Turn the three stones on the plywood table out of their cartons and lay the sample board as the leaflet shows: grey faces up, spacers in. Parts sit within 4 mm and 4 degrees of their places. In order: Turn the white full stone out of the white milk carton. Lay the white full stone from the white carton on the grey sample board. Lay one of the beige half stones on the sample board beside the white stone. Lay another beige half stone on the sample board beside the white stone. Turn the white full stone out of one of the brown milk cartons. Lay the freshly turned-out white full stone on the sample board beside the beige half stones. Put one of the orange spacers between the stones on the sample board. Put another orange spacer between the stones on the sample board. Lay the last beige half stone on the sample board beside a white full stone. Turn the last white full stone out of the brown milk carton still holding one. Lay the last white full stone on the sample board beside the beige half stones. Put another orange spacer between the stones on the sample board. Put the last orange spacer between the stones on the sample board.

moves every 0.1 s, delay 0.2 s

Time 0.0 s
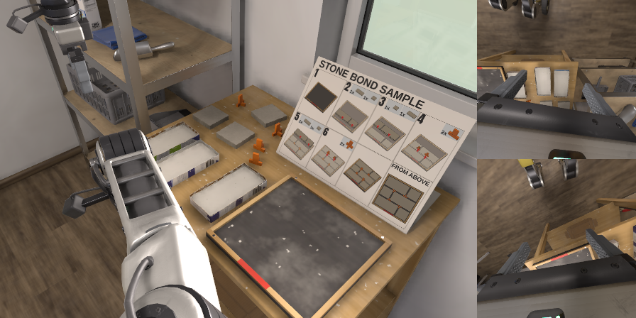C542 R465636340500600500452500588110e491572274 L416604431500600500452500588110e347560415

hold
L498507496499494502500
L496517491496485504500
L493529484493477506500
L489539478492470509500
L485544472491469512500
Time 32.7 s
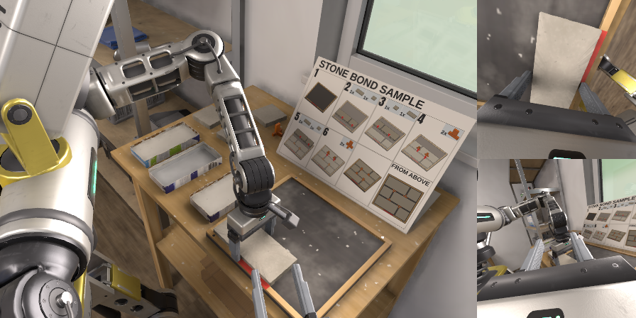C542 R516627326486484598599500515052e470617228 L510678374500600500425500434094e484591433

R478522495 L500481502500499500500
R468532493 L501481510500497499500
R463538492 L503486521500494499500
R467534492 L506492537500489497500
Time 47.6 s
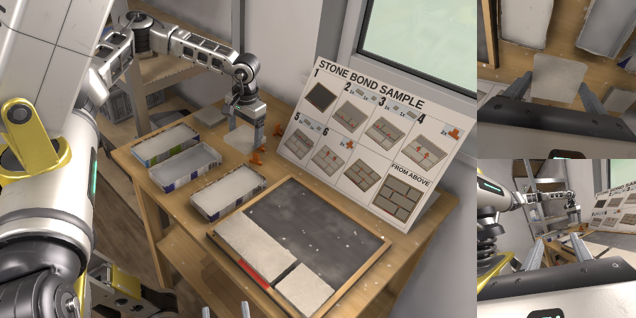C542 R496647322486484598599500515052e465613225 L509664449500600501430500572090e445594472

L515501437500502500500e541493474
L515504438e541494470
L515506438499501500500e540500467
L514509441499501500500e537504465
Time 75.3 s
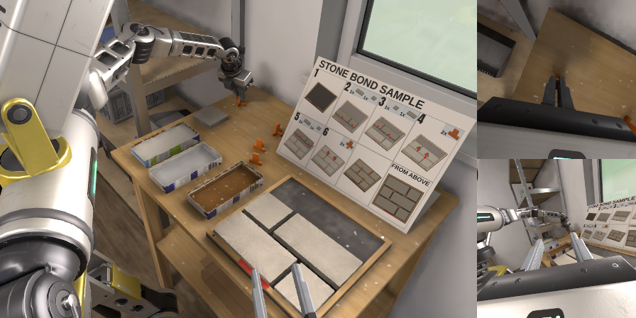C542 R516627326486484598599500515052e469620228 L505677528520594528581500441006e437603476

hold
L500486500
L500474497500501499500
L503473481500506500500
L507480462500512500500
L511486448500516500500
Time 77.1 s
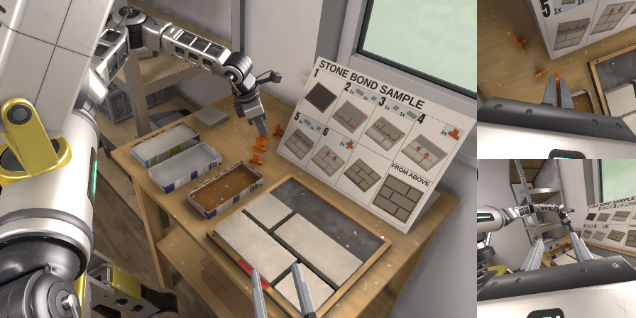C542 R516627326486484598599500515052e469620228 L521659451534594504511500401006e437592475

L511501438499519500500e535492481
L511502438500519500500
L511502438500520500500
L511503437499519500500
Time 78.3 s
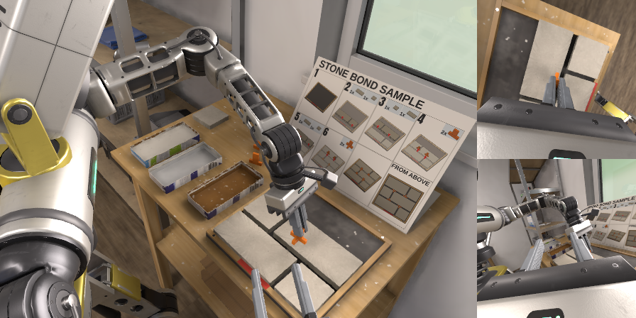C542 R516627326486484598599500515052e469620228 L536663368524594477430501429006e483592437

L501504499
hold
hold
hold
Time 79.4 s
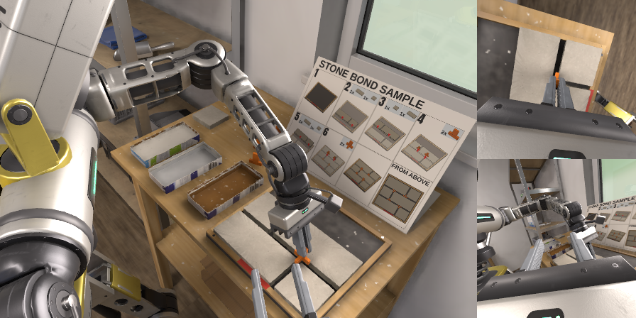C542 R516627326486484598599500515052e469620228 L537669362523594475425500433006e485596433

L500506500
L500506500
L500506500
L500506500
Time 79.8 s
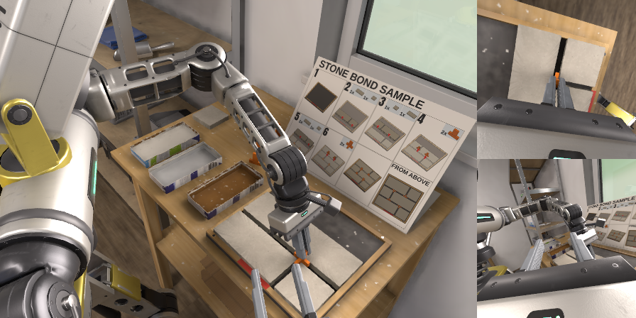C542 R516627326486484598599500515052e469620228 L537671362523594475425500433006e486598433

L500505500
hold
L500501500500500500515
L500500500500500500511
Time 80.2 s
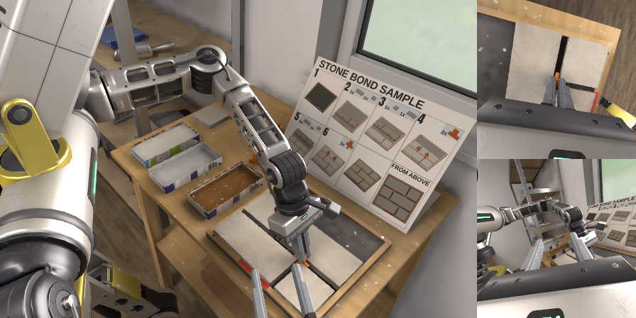C542 R516627326486484598599500515052e469620228 L537674362523594475425500433006e486599432

hold
hold
hold
hold
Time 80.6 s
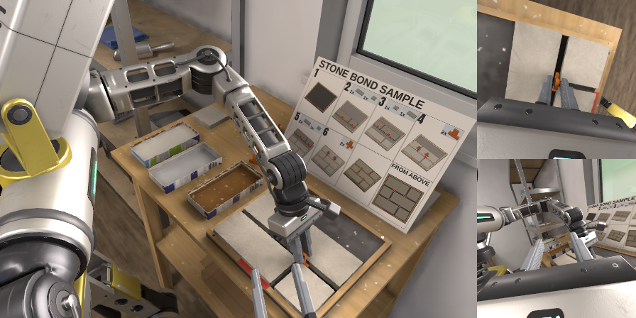C542 R516627326486484598599500515052e469620228 L537674362523594475425500433017e486599432

L500490500
L500480500
L499477503
L498479509500499500512
L494487526500497500500
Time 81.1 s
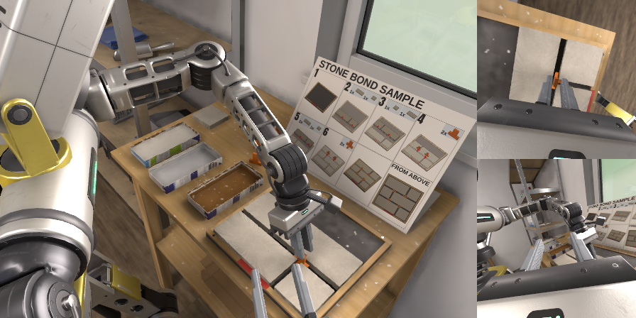C542 R516627326486484598599500515052e469620228 L537667363523594475425500433017e485596434

L489495544500494500500
L487500556500492500500e473494542
L486501561500492500500e468495542
L485501562500492500500e464497540
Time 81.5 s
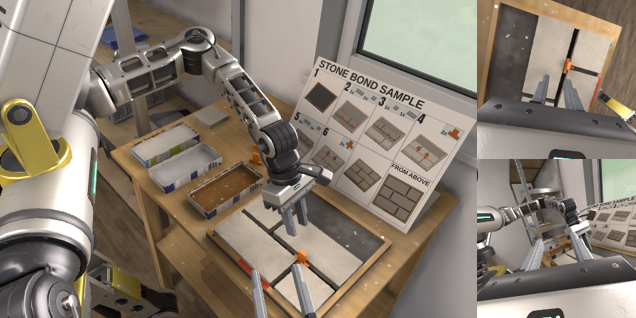C542 R516627326486484598599500515052e469620228 L533663380525594477431500427029e476592448

L485501562500492501500
L485500562500492501500
L485501563500492500500
L485501563501491500500
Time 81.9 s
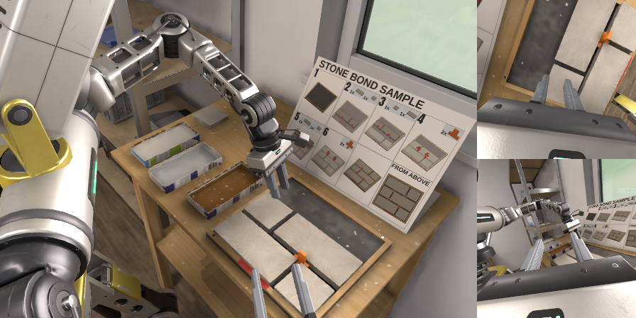C542 R516627326486484598599500515052e469620228 L527664404528594479439500420029e463592461

L486501563501491501500e458504521
L486501562500492501500e461504516
L486503559500492500500
L490510542501494500500
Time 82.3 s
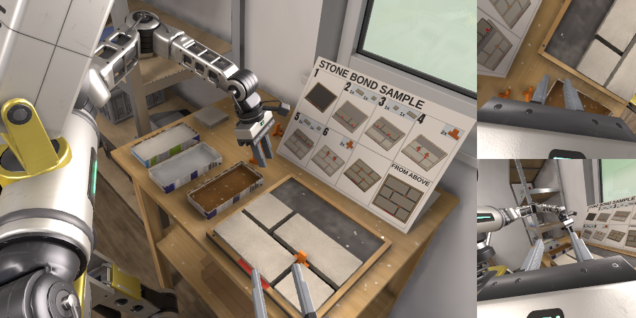C542 R516627326486484598599500514052e469620228 L520664432530594483451500413029e444594473

L494516523
L498513509500499500500
L500505503500499500500
L500500500
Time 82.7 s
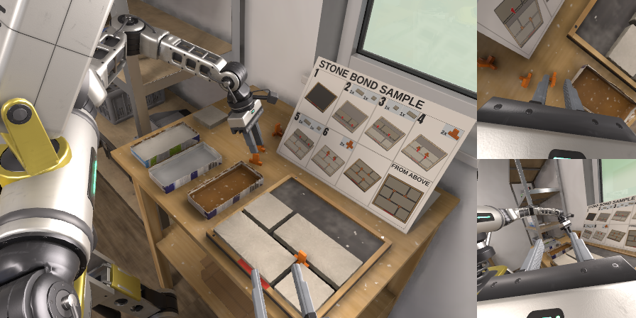C542 R516627326486484598599500514052e469620228 L516669448531594485457500410029e433598477

hold
hold
hold
L500508500
L500516500
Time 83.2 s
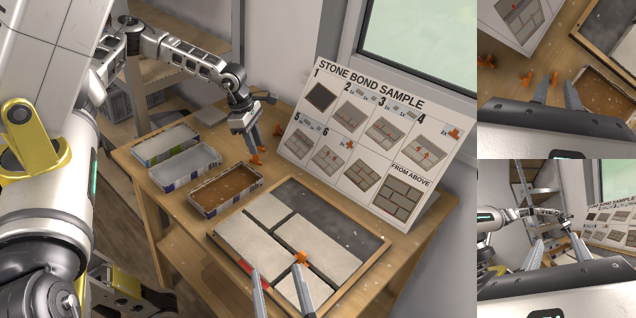C542 R516627326486484598599500515052e469620228 L516669448531594486457500410029e432598477

L500518500
L500515500
L500510500
hold
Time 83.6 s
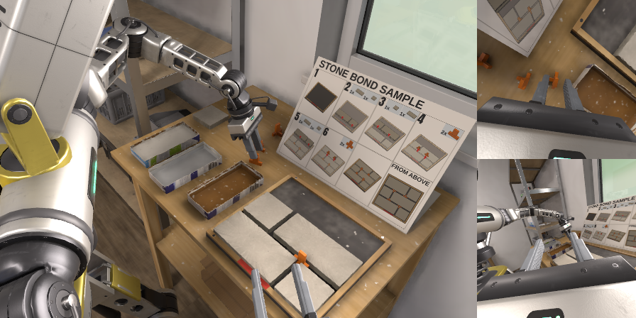C542 R516627326486484598599500515052e469620228 L516675448531594486457500410029e434600476

hold
L500499500500500500471
hold
hold
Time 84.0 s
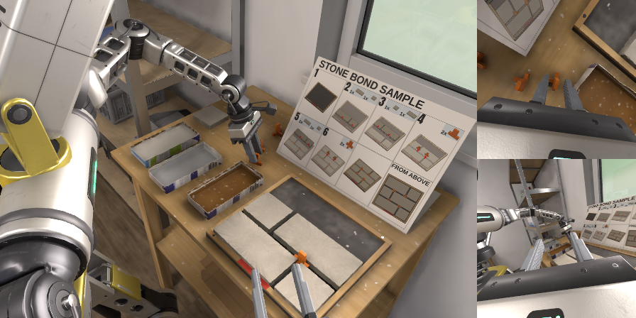C542 R516627326486484598599500515052e469620228 L516677448531594486457500410029e434600476

hold
hold
hold
L500487500
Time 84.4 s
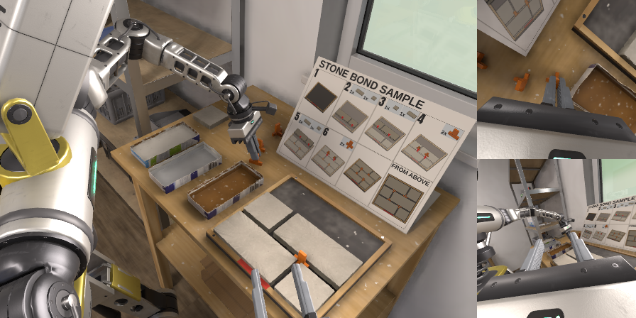C542 R516627326486484598599500515052e469620228 L516677448531594486457500410006e434600476

L500473497500501500500
L501470481500503500500
L503474463500506500500e512488496
L504479449500509500500e523486492
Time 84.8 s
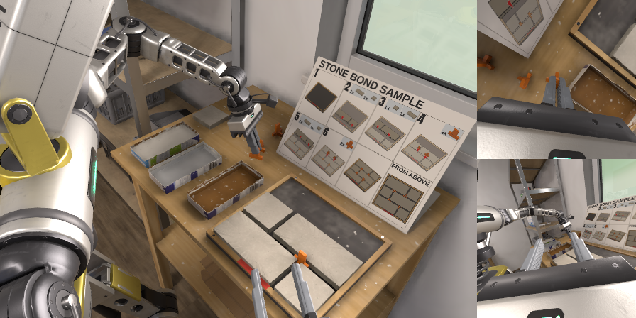C542 R516627326486484598599500515052e469620228 L516669447531594485456500410006e433599477

L504484441500510501500e528486490
L504488438500510500500e535489485
L504492438500511500500e537491482
L504498438499511500500e539493478
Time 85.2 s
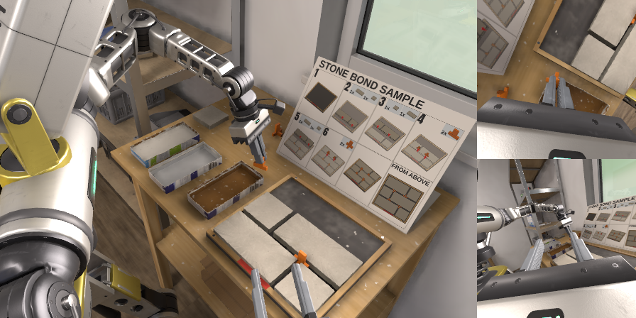C542 R516627326486484598599500515052e469620228 L518660424528594482445501417006e442593473

L504503438499511500500e541495473
L504507438499510500500e541498469
L504510442500510500500e538502468
L502516459500507500500e528506474
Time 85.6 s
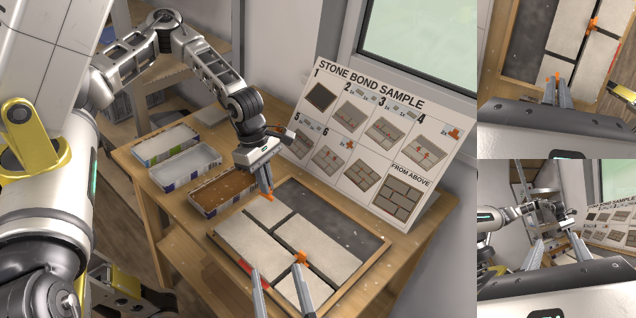C542 R516627326486484598599500515052e469620228 L520660396525594477431500427006e459590464

L501520479499503499500
L500514493499501499500
hold
hold
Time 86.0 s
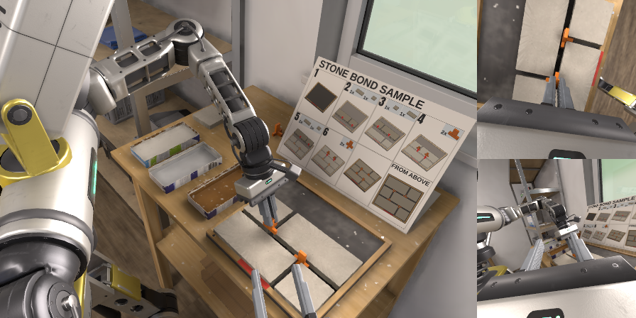C542 R516627326486484598599500515052e469620228 L521668380523594475425500433006e472593453

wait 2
L500500500
hold
L500502501
L499503501
L499504501
L499505501
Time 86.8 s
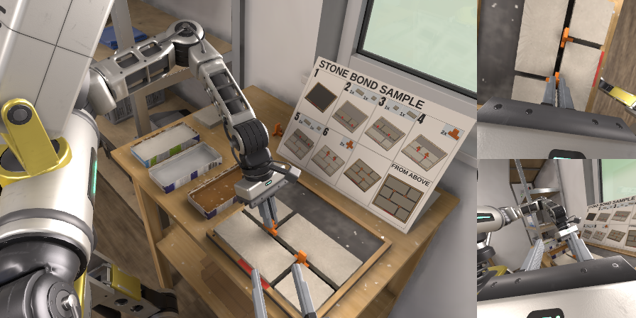C542 R516627326486484598599500515052e469620228 L521668381523594475425500433006e472593453

L500506500
L500506500
L500506500
L500506500
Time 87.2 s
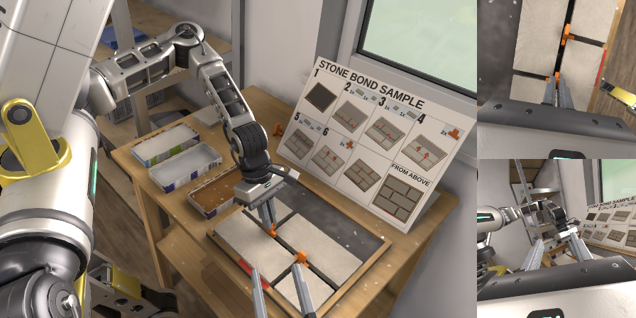C542 R516627326486484598599500515052e469620228 L521670381523594475425500433006e473594453

L500506500
L500505500
L500503500
L500501500500500500514
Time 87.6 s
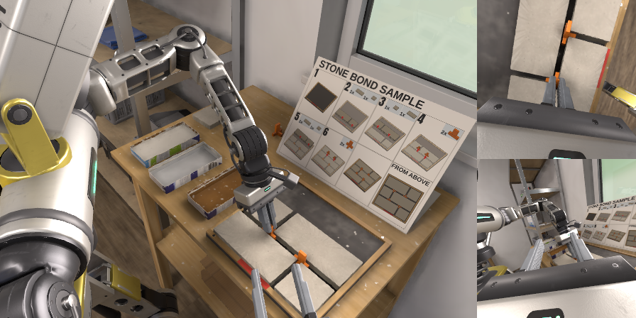C542 R516627326486484598599500515052e469620228 L521673381523594475426500433006e473596452

L500500500500500500511
hold
hold
hold
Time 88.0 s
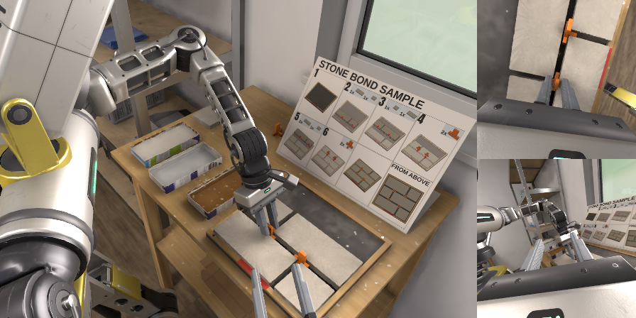C542 R516627326486484598599500515052e469620228 L521674381523594475426500433017e473596452

hold
L500490500
L500480500
L500477502500501500500
L498479508501503500500
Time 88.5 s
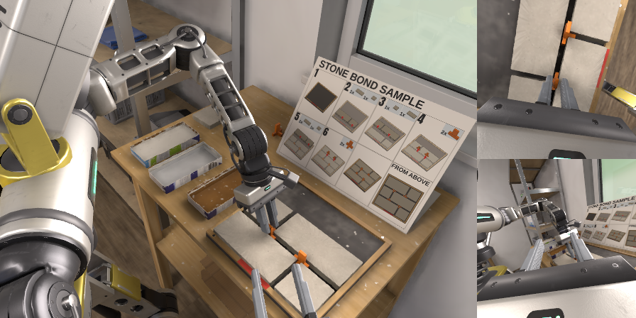C542 R516627326486484598599500515052e469620228 L521671381523594475425500433017e473595453

L494486526504508497500e482490516
L490493543506514495540e470494527
L487497555507519494540e461501532
L485499560509521495540e455501532
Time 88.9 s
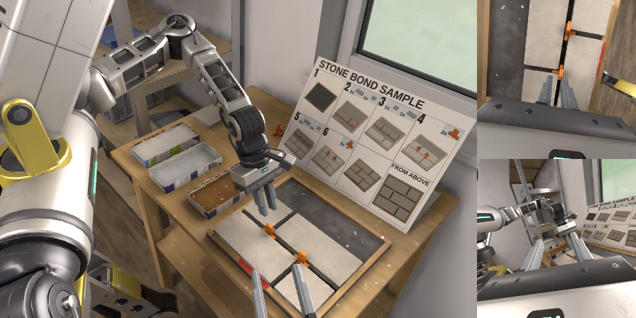C542 R516627326486484598599500515052e469620228 L519663389524594476420505441019e468591457

R500500500 L484500562511523496540
L483499562513524496532
L481500562514525497500
L480501562515526498500
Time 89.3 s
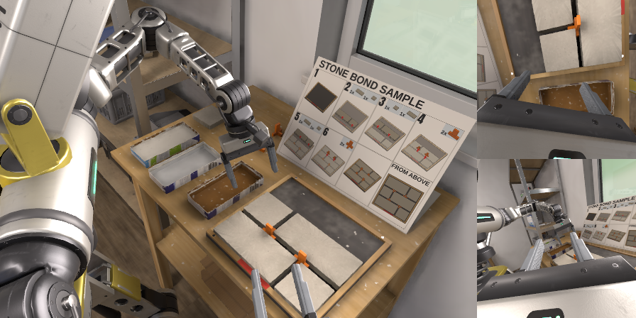C542 R516627326486484598599500515052e469620228 L512662415524595482406519472107e449591470

L481501563516526499500
L481501563517526499500e462506507
L480501563518524498500
L480502563519522498500
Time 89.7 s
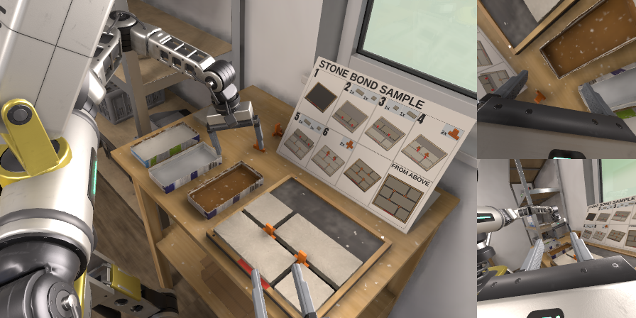C542 R516627326486484598599500515052e469620228 L503662443523597495404523515106e429595477

L479503564519520498500
L480503564519517498500
L480504563519514497500
L480505563519511496500
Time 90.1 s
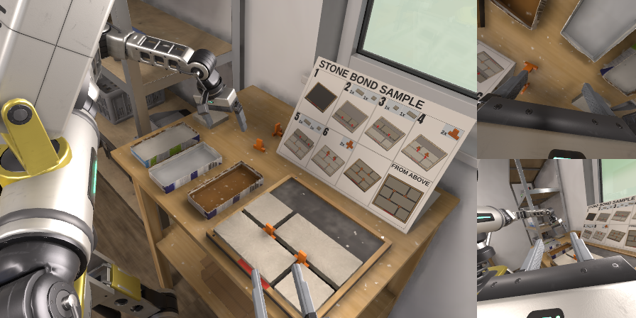C542 R516627326486484598599500515052e469620228 L493663471527595513416517551106e410601478

L479506563520510495500e464518489
L480507559519509495500e469515489
L486513540513506496500e481510492
L493518521507503498500e492501497
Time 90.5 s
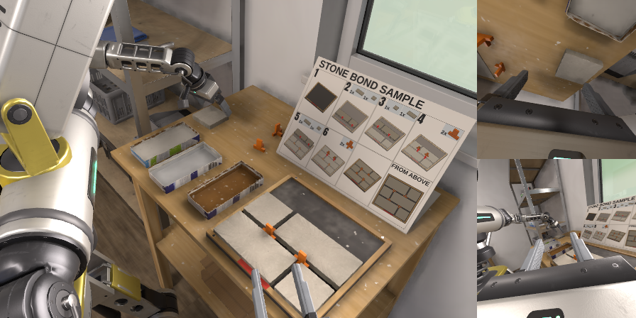C542 R516627326486484598599500515052e469620228 L483666501538585536428503569106e391611473

L498512509
L499504503501500500500
hold
hold
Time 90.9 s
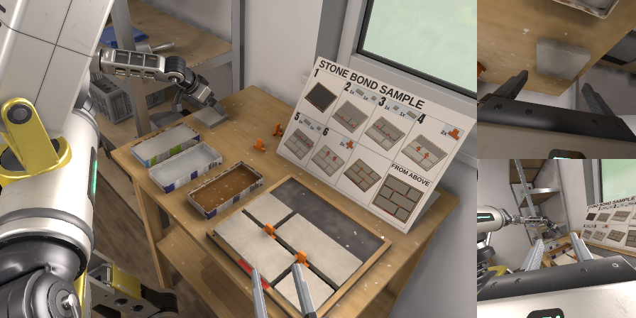C542 R516627326486484598599500515052e469620228 L481672507541582540430500571106e389611472

hold
L501508500
L500516500e505493503
L500518500
L500516499
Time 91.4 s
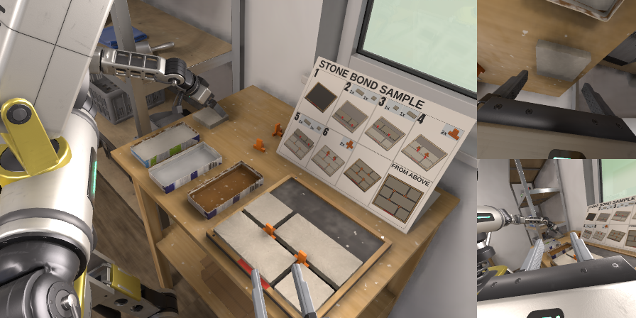C542 R516627326486484598599500515052e469620228 L481674507541582540430500571106e389611473

L500510500
hold
hold
L500500500500500500469
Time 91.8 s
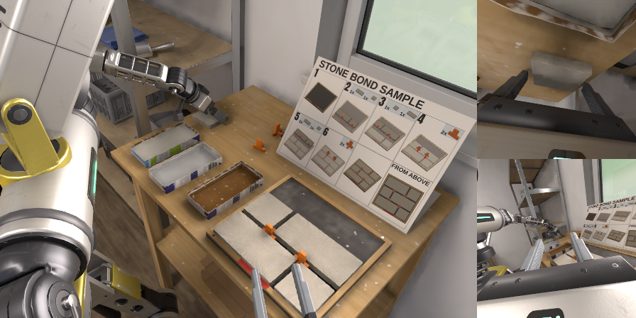C542 R516627326486484598599500515052e469620228 L481679507541582540430500571106e392609474

hold
hold
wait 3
L500486500
L502473497
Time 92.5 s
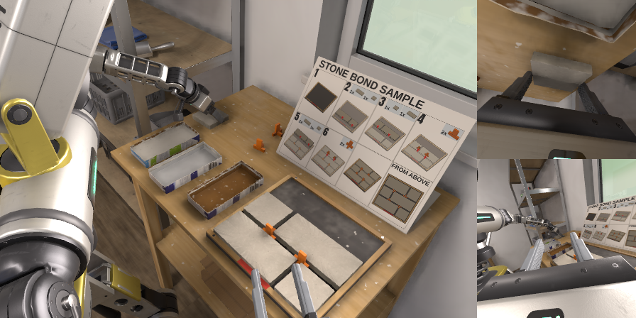C542 R516627326486484598599500515052e469620228 L481679507541582540430500571090e392609474

L511472483
L521479469500501500500
L530485458
L535490451
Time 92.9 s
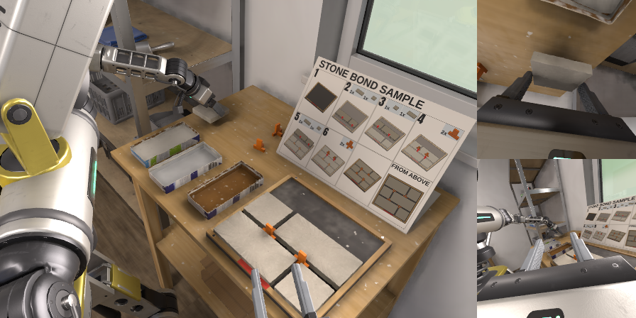C542 R516627326486484598599500515052e469620228 L483671504541582540430500571090e391609473

L536492449
L536492449500501500500
L535492449e554486502
L535493449500501499500e557485497
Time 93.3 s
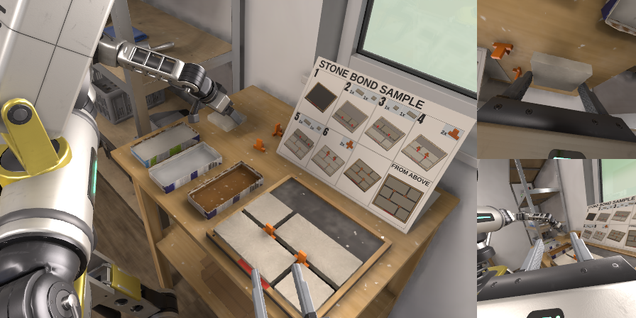C542 R516627326486484598599500514052e469620228 L497666483541582540430500572090e406604478

L535494450500501499500e561486490
L535495450
L535496449500501500500
L536497448
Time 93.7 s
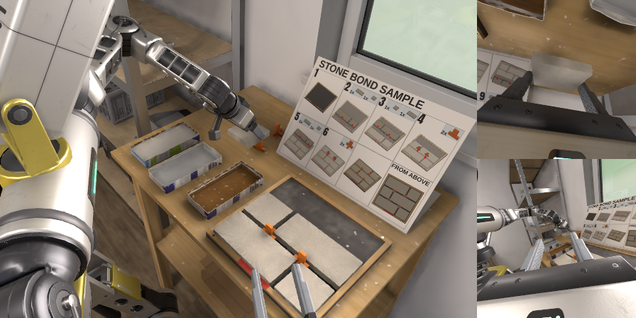C542 R516627326486484598599500515052e469620228 L513663461542582540431500573090e432598477

L536498448499501500500
L535499449
L535500449500501500500
L536501448
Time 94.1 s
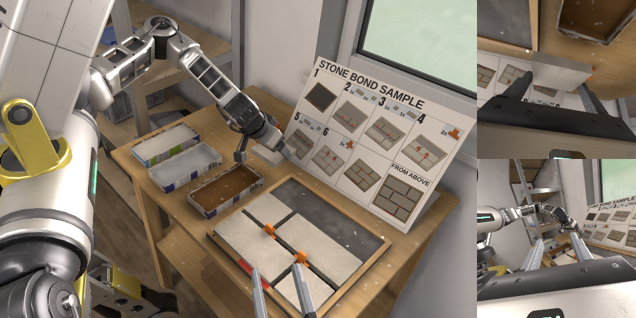C542 R516627326486484598599500514052e469620228 L529662438542582539432500573090e458596466

L535502449500501499500e540503452
L535503449500502499500
L535503449
L536504449
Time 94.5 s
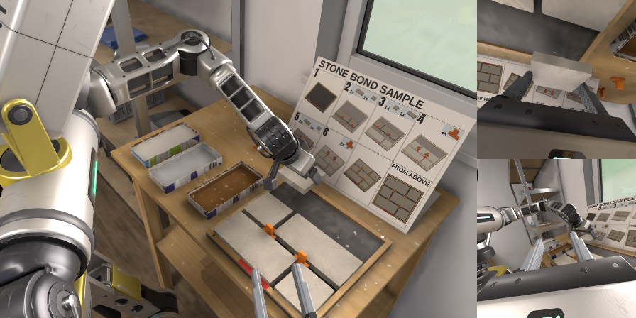C542 R516627326486484598599500514052e469620228 L545663416542582539432500573090e478597447

L536504449
L533505452500501499500
L523511467
L513517483
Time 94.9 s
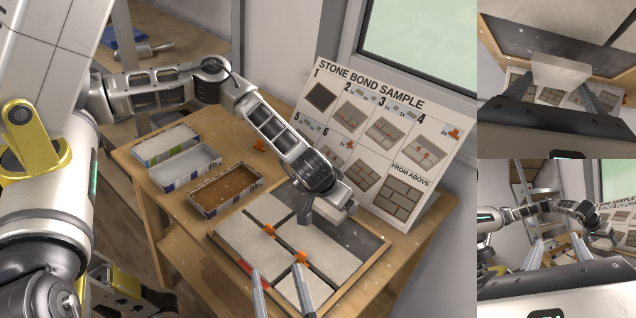C542 R516627326486484598599500515052e469620228 L561665393542582539433499574090e489602422

L506512495
hold
hold
hold
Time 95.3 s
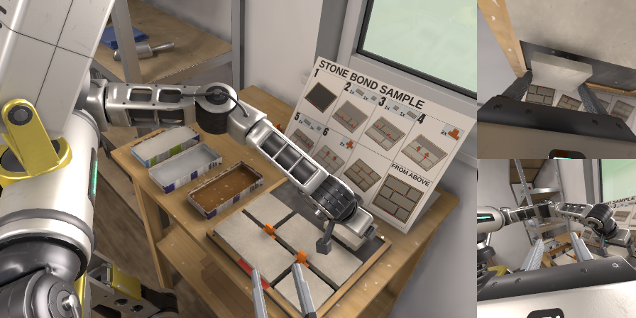C542 R516627326486484598599500515052e469620228 L568670383543582538433500575090e491608407

L500500501
hold
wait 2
L499501500
L499504499
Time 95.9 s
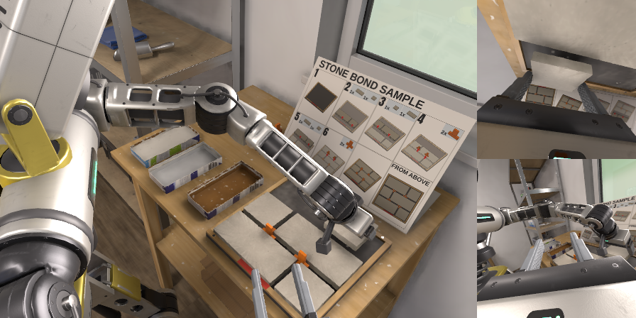C542 R516627326486484598599500515052e469620228 L568671383543582538433500575090e491608408

L499507499
L500509499
L500510500
L498509499
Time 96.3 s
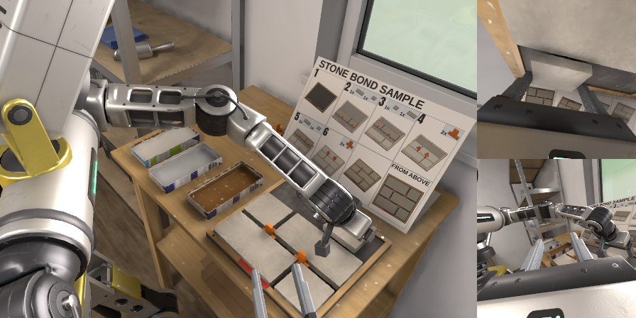C542 R516627326486484598599500515052e469620228 L568673383543582538433500575090e491609407

L496505497
L495501495
hold
L499499498
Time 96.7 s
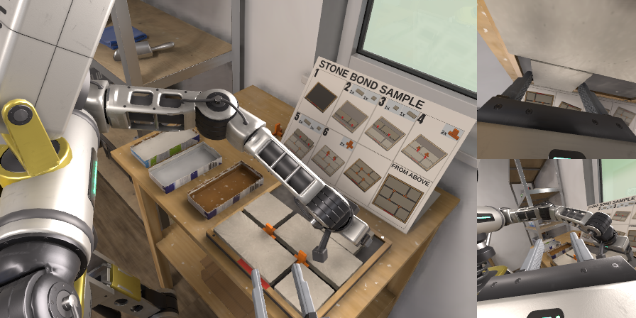C542 R516627326486484598599500515052e469620228 L567676382543582538433500575090e491611407

L502499498
L506499496
L508499496
L508500496
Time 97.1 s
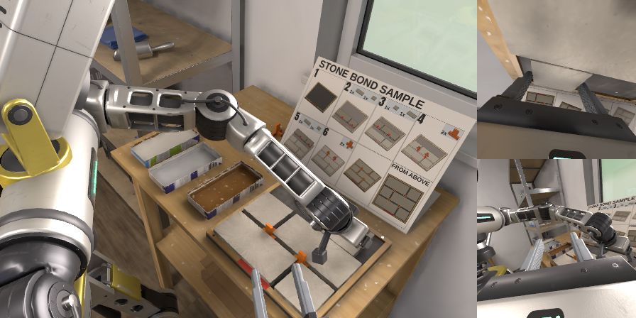C542 R516627326486484598599500515052e469620228 L567676381543582538433500575090e491611406

L508500497
L508499496
L508500496
L507501497
